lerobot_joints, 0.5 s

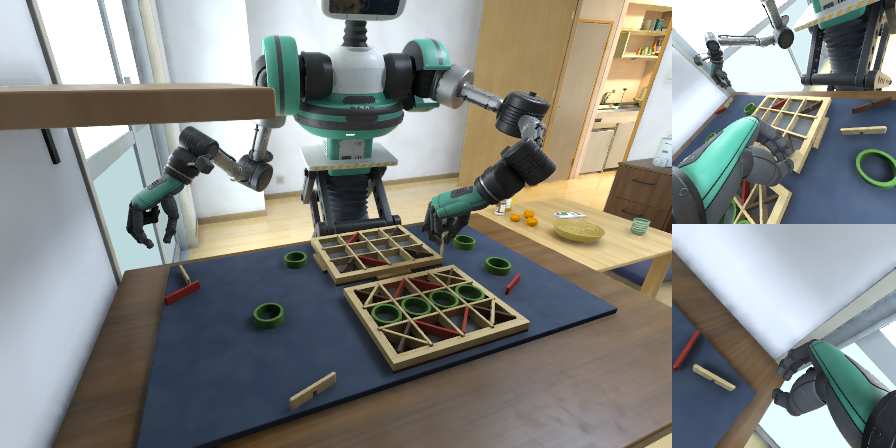R joints -13 12 35 134 -5 -90 41, 311 -505 75, 3 -7 -100, 38 -92 8, 19, tips 15 30 124, 24 64 125, 6 64 126, -10 40 66, -21 40 59. L joints 77 33 -81 75 117 -87 -83, 452 82 77, -18 1 -98, 55 83 -9, 0, tips 15 -38 124, 23 -54 125, 5 -52 125, -10 -41 57, -21 -41 52. Torso joints 233. Base. Camera 1014 -281 384, -89 21 -40, 23 97 -1
{"right_j1.pos": -13.0, "right_j2.pos": 12.1, "right_j3.pos": 35.2, "right_j4.pos": 133.9, "right_j5.pos": -5.3, "right_j6.pos": -90.3, "right_j7.pos": 41.3, "right_grip.pos": 20, "right_thumb_x.pos": 14.7, "right_thumb_y.pos": 30.3, "right_thumb_z.pos": 124.0, "right_index_x.pos": 23.5, "right_index_y.pos": 63.8, "right_index_z.pos": 125.2, "right_middle_x.pos": 6.0, "right_middle_y.pos": 64.3, "right_middle_z.pos": 125.5, "right_ring_x.pos": -10.3, "right_ring_y.pos": 39.9, "right_ring_z.pos": 65.9, "right_little_x.pos": -21.2, "right_little_y.pos": 39.5, "right_little_z.pos": 59.1, "left_j1.pos": 77.2, "left_j2.pos": 32.5, "left_j3.pos": -80.7, "left_j4.pos": 75.0, "left_j5.pos": 116.6, "left_j6.pos": -86.8, "left_j7.pos": -83.0, "left_grip.pos": 0, "left_thumb_x.pos": 15.1, "left_thumb_y.pos": -38.3, "left_thumb_z.pos": 123.8, "left_index_x.pos": 23.4, "left_index_y.pos": -53.8, "left_index_z.pos": 124.8, "left_middle_x.pos": 4.9, "left_middle_y.pos": -52.0, "left_middle_z.pos": 125.0, "left_ring_x.pos": -9.5, "left_ring_y.pos": -41.1, "left_ring_z.pos": 57.3, "left_little_x.pos": -21.3, "left_little_y.pos": -40.9, "left_little_z.pos": 52.1, "t1.pos": 233.2, "forward.pos": 0.0, "left.pos": 0.0, "turn_left.pos": 0.0}

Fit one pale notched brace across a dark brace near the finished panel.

{"right_j1.pos": -12.9, "right_j2.pos": 12.1, "right_j3.pos": 35.2, "right_j4.pos": 133.9, "right_j5.pos": -5.3, "right_j6.pos": -90.3, "right_j7.pos": 41.3, "right_grip.pos": 20, "right_thumb_x.pos": 14.8, "right_thumb_y.pos": 30.0, "right_thumb_z.pos": 124.0, "right_index_x.pos": 23.3, "right_index_y.pos": 63.8, "right_index_z.pos": 125.2, "right_middle_x.pos": 5.9, "right_middle_y.pos": 64.5, "right_middle_z.pos": 124.7, "right_ring_x.pos": -10.4, "right_ring_y.pos": 39.8, "right_ring_z.pos": 65.8, "right_little_x.pos": -20.9, "right_little_y.pos": 39.5, "right_little_z.pos": 59.1, "left_j1.pos": 76.2, "left_j2.pos": 27.8, "left_j3.pos": -82.3, "left_j4.pos": 77.1, "left_j5.pos": 115.1, "left_j6.pos": -89.2, "left_j7.pos": -82.9, "left_grip.pos": 0, "left_thumb_x.pos": 16.4, "left_thumb_y.pos": -56.3, "left_thumb_z.pos": 116.8, "left_index_x.pos": 21.5, "left_index_y.pos": -45.2, "left_index_z.pos": 121.2, "left_middle_x.pos": 5.0, "left_middle_y.pos": -42.5, "left_middle_z.pos": 120.1, "left_ring_x.pos": -10.4, "left_ring_y.pos": -41.8, "left_ring_z.pos": 56.7, "left_little_x.pos": -21.2, "left_little_y.pos": -41.5, "left_little_z.pos": 50.7, "t1.pos": 233.2, "forward.pos": 0.0, "left.pos": 0.0, "turn_left.pos": 0.0}
